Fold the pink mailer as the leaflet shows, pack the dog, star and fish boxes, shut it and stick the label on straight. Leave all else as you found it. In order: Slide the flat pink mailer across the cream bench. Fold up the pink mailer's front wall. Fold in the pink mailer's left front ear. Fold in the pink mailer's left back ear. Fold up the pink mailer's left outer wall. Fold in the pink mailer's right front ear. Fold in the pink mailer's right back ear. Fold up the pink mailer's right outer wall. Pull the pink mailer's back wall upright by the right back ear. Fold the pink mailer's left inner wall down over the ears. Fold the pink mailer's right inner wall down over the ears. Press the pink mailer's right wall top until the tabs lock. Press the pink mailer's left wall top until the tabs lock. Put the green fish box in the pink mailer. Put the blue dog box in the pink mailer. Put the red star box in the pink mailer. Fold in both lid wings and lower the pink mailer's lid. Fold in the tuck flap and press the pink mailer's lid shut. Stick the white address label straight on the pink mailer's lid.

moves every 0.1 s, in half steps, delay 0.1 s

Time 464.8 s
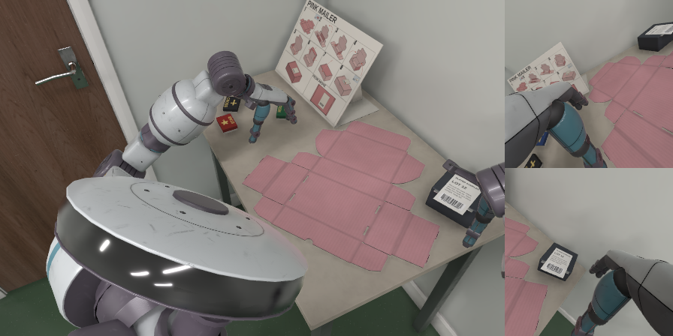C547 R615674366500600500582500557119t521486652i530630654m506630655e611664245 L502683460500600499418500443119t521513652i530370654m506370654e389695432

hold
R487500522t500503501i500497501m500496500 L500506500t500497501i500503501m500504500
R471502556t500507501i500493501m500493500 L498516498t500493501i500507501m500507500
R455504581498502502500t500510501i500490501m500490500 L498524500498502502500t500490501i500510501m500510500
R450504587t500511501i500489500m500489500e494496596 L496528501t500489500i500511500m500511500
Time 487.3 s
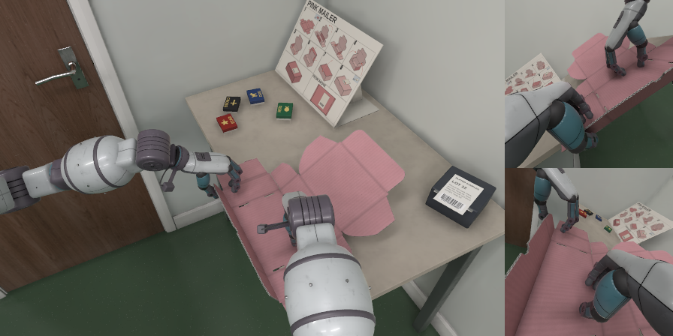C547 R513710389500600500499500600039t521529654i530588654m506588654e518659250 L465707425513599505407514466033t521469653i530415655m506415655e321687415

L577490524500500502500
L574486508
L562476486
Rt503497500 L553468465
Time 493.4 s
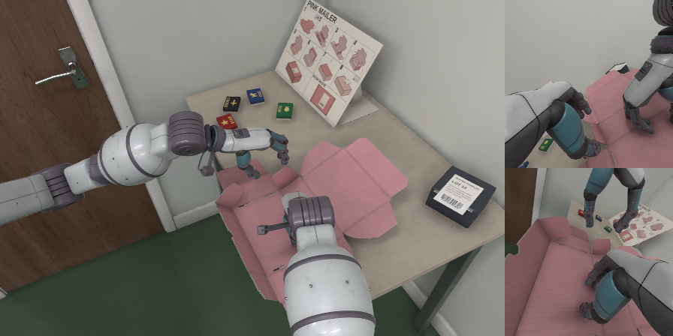C547 R513710389500600501499499600039t521529653i530588654m506587654e518659249 L496681422534593513413536467065t521485653i530399655m506399655e350688416

L408516570507502479500e354486502
Rt502498501 L410524568507500479500e355482494
L416546556507500481500e366492476
L426570543507502481500
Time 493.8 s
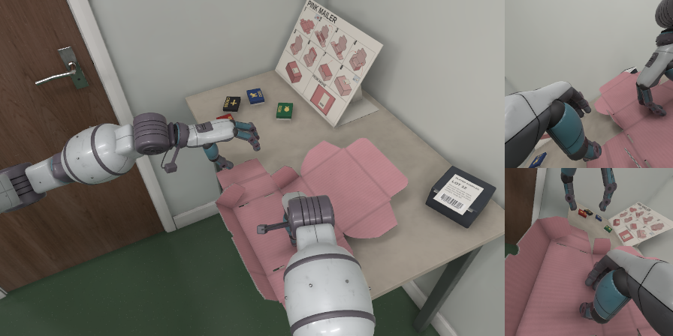C547 R513710389500600500499500600039t521529653i530588654m506587654e518659249 L477682434548586518419551470070t521487653i530397655m506397655e321685417

L434592531507502481500
L441602526509500478500
L458612517509500478500
L475612510507500481500
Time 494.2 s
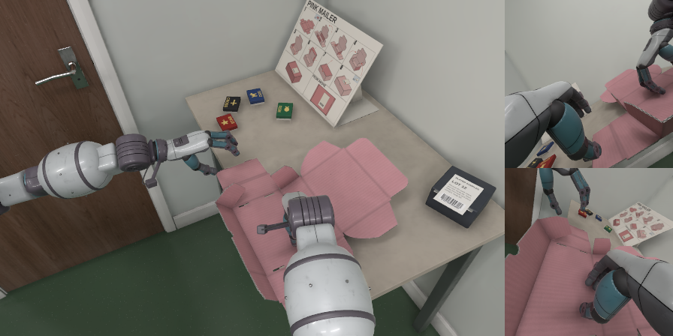C547 R513710389500600500499500600039t521529653i530588654m506587654e518659249 L463697441560577521428564473070t521487653i530397655m506397655e300689406

Rt503498502m500500501 L491576506504500489500
L499534504
hold
hold
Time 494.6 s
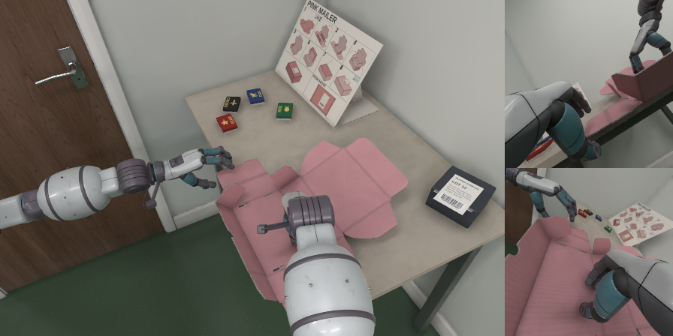C547 R513710389500600500499500600039t521529654i530588654m506588655e518659249 L460711442567570524434571476070t521488653i530397655m506397655e296697396

L502504502
hold
Rt503497500
L505504503
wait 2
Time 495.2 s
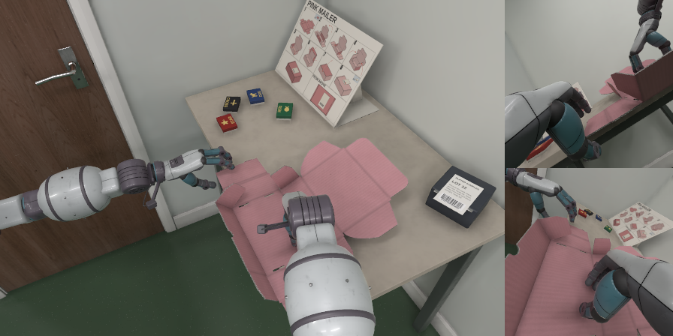C547 R513710389500600500499500600039t521528653i530588654m506588655e518659250 L460711442567571524434571476070t521488653i530397655m506397655e296697396

hold
L531506515
Rm500501499 L555506525
Rt504497501 L553500526
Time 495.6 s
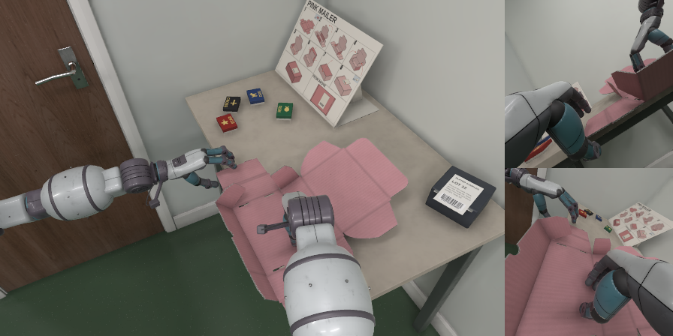C547 R513710389501600500499500600039t521529653i530588654m506587655e518659250 L464712444567570524434571476070t521488653i530397655m506397655e298697396

L531490517
L513468508
L509448505
L509442503t501499500
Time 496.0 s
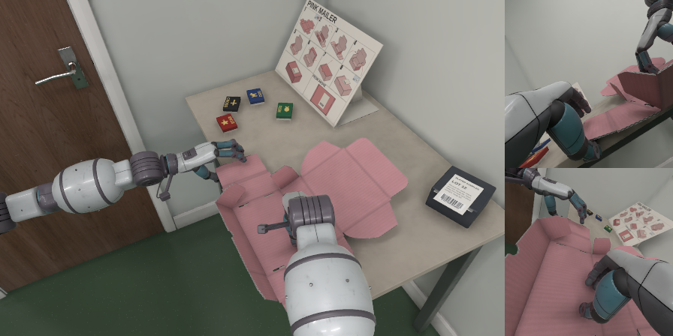C547 R513710389500600500499500600040t521528653i530588654m506588654e518659250 L469707446567571524434571476071t521488653i530397655m506397655e305697401

L512442500
L520430485500510500500
L527414467500518500500t500498500
L533412452500524500500
